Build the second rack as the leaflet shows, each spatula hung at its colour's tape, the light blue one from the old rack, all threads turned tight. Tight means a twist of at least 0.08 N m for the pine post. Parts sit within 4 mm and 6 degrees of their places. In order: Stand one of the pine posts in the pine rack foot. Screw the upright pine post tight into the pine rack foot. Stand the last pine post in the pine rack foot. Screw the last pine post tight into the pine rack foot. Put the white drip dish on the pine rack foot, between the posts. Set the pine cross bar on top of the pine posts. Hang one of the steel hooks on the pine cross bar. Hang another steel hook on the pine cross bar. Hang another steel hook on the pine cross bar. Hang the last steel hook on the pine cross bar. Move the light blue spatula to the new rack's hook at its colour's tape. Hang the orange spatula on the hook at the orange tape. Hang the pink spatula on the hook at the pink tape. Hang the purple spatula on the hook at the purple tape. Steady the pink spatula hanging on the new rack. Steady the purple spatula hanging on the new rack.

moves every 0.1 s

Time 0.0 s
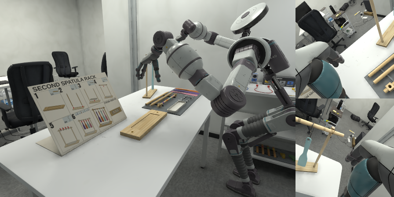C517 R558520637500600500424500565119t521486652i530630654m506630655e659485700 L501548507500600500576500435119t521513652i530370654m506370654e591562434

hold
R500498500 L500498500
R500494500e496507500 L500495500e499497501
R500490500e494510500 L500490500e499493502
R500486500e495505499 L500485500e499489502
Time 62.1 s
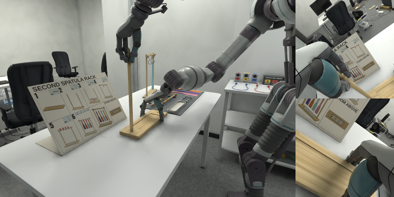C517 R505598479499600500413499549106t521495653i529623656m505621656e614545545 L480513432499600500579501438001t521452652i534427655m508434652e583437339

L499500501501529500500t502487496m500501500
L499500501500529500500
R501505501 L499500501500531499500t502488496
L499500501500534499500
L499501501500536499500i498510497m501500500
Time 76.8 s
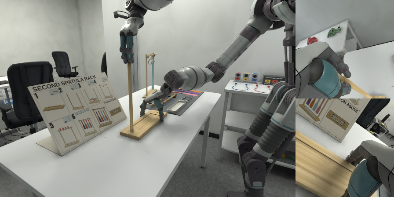C517 R505598478499600500413499549106t521496653i530623656m505621655e614546544 L480513433499600501509500600010t521458653i534427655m509428654e553436374

L499501500500513500500t500496500i500501500
R500506501 L500501500500526500500t501493498i499503499m500503499e511495482
L500501499500539500500t502485494i498507497m500506496
R501505501 L500501499500547500500t501483493i498509496m500507496e527498461
L500501499501551501500t501483494i498510497m499507497
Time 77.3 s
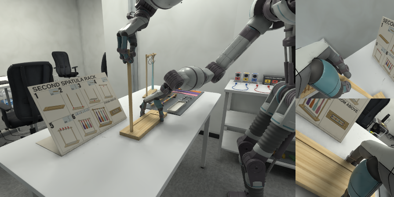C517 R505598479499600500413499549106t521495653i529623656m505621655e614546545 L480513433500600499559500580004t522454652i534429654m509430653e561434363

L500500499502552501500t501482494i498510497m499507497e536504456
L501500499501551500500t501480493i498511496m499508497
R501506500 L500500499501549501500t500482494m500507497
L500500499502545501500t499484494i498510496e531510469
L499500499502541500500t499485495i498509497m500506498e524502478
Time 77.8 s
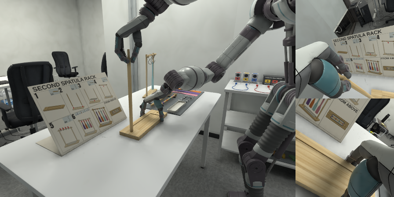C517 R505598478499600500413499549106t521496653i529624656m505621655e614546544 L480513432500600498600500502002t523453652i534429654m508431653e578438344

L499500500502538500500t498487495
R500506501 L499500500502535500500t498487496i498508497m500505498
L499500500502532500500t498488496e507502494
L498500501502531500500t498489496
L498500501501530500500m500504498
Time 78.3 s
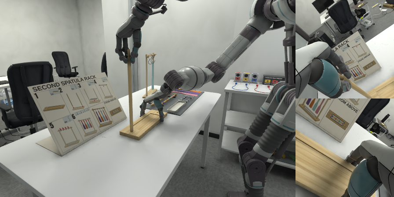C517 R505598478499600500413499549106t521496653i529624655m505621655e614546544 L480513432499600499581500441003t523453652i534430654m508431653e583439339

L499500500501529500500t498489496i498507497
R501505500 L499499500501530499500i498507498e492516505
L499500500501531499500
L498500500501534500500t497488496i498508497
L498499501500536500500
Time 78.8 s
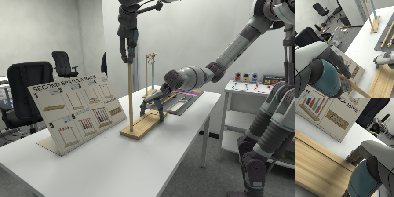C517 R505598478499600500413499549106t521496653i529624655m505621655e614546545 L480513432499600500536501407003t523453652i534429654m508431653e578445343

L499499501500539500500
L499499501500545499500e468504533
L498500501499549499500
L498500501499551500500e461501547
L498500501498552500500
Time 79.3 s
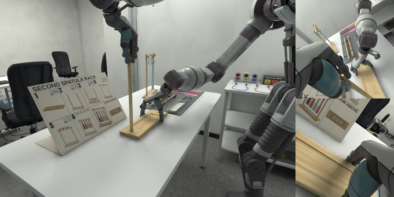C517 R505598478499600500413499549106t521496653i529624655m505621655e614546545 L479513432498600502454501411003t522453652i533430654m508431653e562448360

L499500501498552499500e466494552
L499500502498548499500
L499499502498540500500e480493537
L500500500497528499500
L500500500497514499500
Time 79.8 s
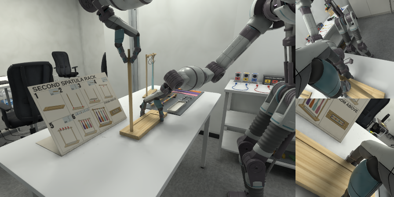C517 R505598479499600500413499549106t521496653i529624655m505621655e614545544 L479513433499600502405500469003t522454652i533430654m508431653e550446380

hold
R500506500 Lt496488496i499507498
L500500499
Lt498493498i499504499m500502499
R500505501 Lt501499500i499500500m500501500
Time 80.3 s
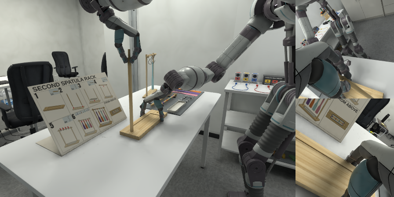C517 R505598478499600500413499549106t521496653i529624655m505621655e614545544 L479513432500600501404500473003t521454653i534430654m508431653e549446381

L499500499499499500500t501500500i500499500m500499500
Lt501500500i500499500
L500500499499493500500t500500499i500499499m500498499
L500500500499481500500t500500499i499499499m500498500
L500500499499468500500t500503499i499495499m500495500e513500474
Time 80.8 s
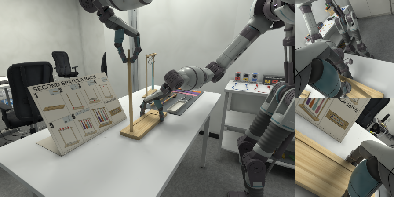C517 R505598479499600500413499549106t521496653i529624655m505621655e614545544 L479513433500600500408500460009t522457653i534428654m508429653e550447378

L500500498500458500500t500508500i500490500m500491501
R501505500 L501500497500451500500t499511500i500489501m501491501e528500454
L501500498501448500500t499507501i500494501m501493501
L501500499501448500500e538497451
L501501499501449500500i500501500
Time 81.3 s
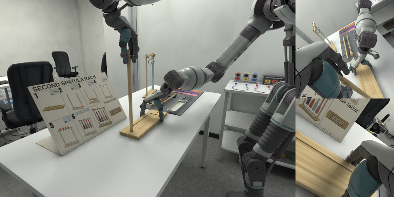C517 R505598479499600500413499549106t521496653i529624655m505621655e614546545 L479513432500600499473499404030t521467653i533417655m509418654e564446357

L501500500501452501500e537494460
L501501500501457501500
R500506500 L501500500502462501500
L501501500501465501500
Rt500518502i501492502m501492500 L500501500501468501500e517492486
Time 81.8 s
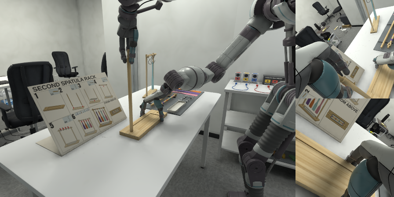C517 R505598478499600500413499549106t521496653i529624655m505621655e614546544 L480513432500600500548500412029t521467653i533418654m509417655e579443342

L500501501500469500500
L500501501500470500500
L500501501500470501500
L500501499499470501500
L499501499499470500500
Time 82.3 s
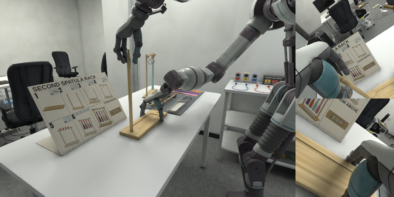C517 R505598479499600500413499549106t521496653i530624655m506621655e614546544 L480513432500600500588500452029t521467653i533418654m509417655e583440339

L499501500499467500500
L499501501499464501500
L499501501499462501500
L498501501499457500500e475492524
L498501501499451499500
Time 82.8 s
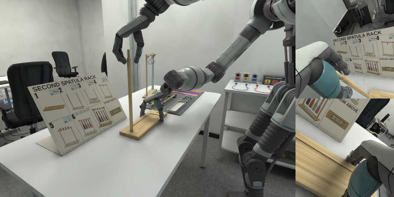C517 R505598478499600500413499549106t521496653i530624655m506621655e614546544 L480513432500600502598500518029t521467653i533418654m509417655e576439345

L498501501498449500500e463489540
R501506501 L498503501497448499500
L498500501497448499500e463494547
L498499501498448499500
L498499501498455499500e474500540
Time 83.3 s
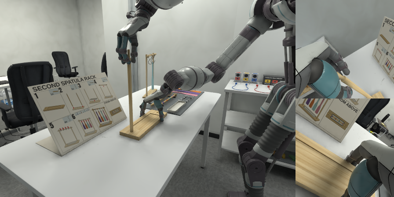C517 R505598479499600500413499549106t521495653i530624656m506621655e614546544 L480513433499600502541498591029t521467653i533418654m509417655e558436366

L499502500498464498500e480498533
L499500500498478499500
hold
R501505500
hold
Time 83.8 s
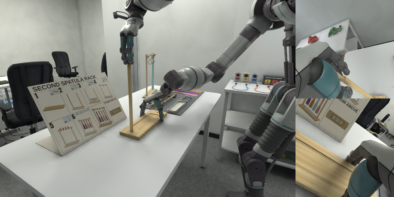C517 R505598479499600500413499549106t521496653i530624656m506621655e614546544 L480513433500600501507499600029t521467653i533418654m509417655e553436374

hold
hold
Lt500496500i500502500m500503500
Lt500494500i500504500m500505500
Lt500494500i500504500m500505500
L499501500500501500500t500495500i500505500m500505500
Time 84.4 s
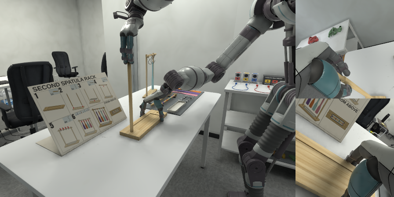C517 R505598478499600500413499549106t521496653i530624656m506621655e614546544 L480513433500600500508500600019t521461653i533422655m509422655e553436374

Lt500495500i500505500m500505500
Lt500495500i500505500m500505500
Lt500495500i500505500m500505500
L499501500500501500500t500496500i500505500m500504500
Lt501492497i500503498m500503498
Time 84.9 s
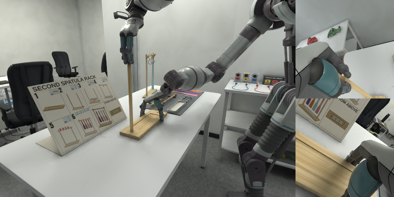C517 R505598478499600500413499549106t521496653i530624656m506621655e614546544 L480513433500600500509500600007t521456654i534428655m509429655e553436374

L500501500500503500500t502484494i499506497m500506496
R501506501 L500501499500513500500t502483494i498506497e506495491
L500500499500526500500t502485495i498507498
Rt501519502i499492502 L500500499500538500500t502484494i498509497m499505498
R501505500 L500500498501547500500e527498461
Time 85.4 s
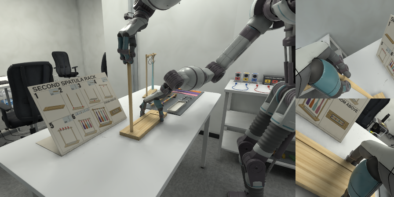C517 R505598479499600500413499549106t521496653i530624656m506621655e614546544 L480514433500600499551500586004t522453652i533427654m509431653e558434367

L501500498501552501500
R501506500 L501500499501552501500t501484494e537505453
L500500499501551500500
L500500499502550500500t501483494i499511496m500505498e535510463
L499500499502546501500
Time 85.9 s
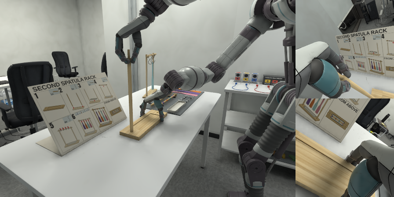C517 R505598478499600500413499549106t521496653i530624655m506621655e614546544 L480514432500600499600500509003t522453652i534427654m508431653e575437346

L499500500502542501500e524503478
L499499500502538500500
R500505501 L499499501502535500500
L499500500502532500500e507502494
L499500500502530500500t501485495i497509497
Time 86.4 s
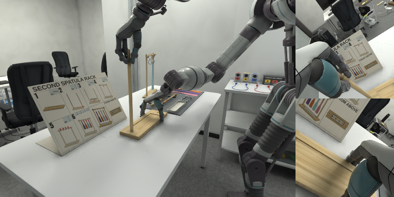C517 R505598478499600500413499549106t521496653i530624655m506621655e614546544 L480514432500600500584500446003t521453652i535428654m508431653e583438339

L499499501501530500500
L499500501501530500500
L499500501501530500500e492516505
L499500500500531500500
L499500500500533499500t501486495m500504499
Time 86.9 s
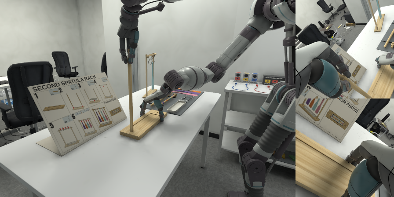C517 R505598478499600500413499549106t521495653i530624655m506621655e614546544 L480513431499600500542500409003t522453652i534427654m508431653e580444341

L498500501500536499500
L498500501500540500500
L498500501500545500500t501487496m500503499e469505532
L498500500499549500500
L498500501499551499500t500488496e462501547
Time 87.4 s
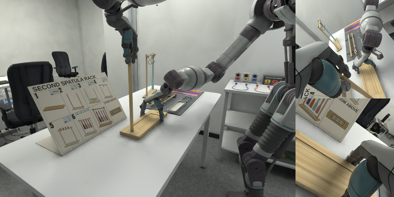C517 R505598478499600500413499549106t521495653i530624656m506621655e614546544 L479514432498600501463501407003t522453653i534427654m508431654e566448355

L499500501499551499500i498509497
L499500501498552500500t500489496m500502499e467494550
L499500501498548500500
L499499502497540500500i499508497e479492538
L499501500497528499500
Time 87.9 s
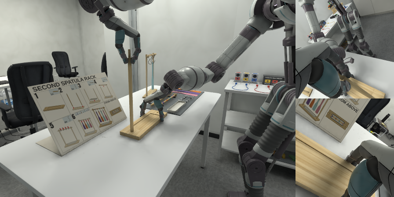C517 R505598478499600500413499549106t521495653i530623656m506621655e614546544 L479514432499600502406500466003t522454653i534428654m508432653e551447377

L500499499497513500500
L500500499498504500500
Lt500487496i498508497
hold
L499499500499499500500t500493498i499505499
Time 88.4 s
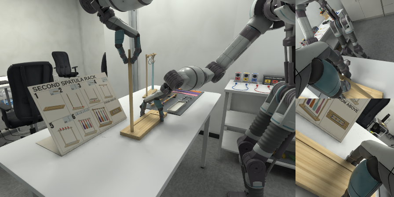C517 R505598478499600500413499549106t521495653i530623656m506621655e614546544 L479514432500600501404500473003t522453653i534428654m508432653e549446381

Lt500499500i500501500m500501500
L500500499t500501500i500500499m500499500
L500500499i500499500
L500500500500493500500t500500499i500499500m500498500
L500500500500481500500t500500499i500498500
